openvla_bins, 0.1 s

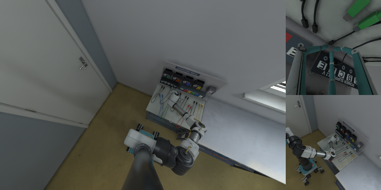R 403 -69 1282, 22 -32 92, -95 -27 14, 17, tips 0 -26 199, 6 3 200, -12 -1 199. Base. Camera 1932, 0 -42 -91

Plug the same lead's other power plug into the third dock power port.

128 128 128 129 127 127 25 128 128 128 128 128 128 128 128 128 128 128 128
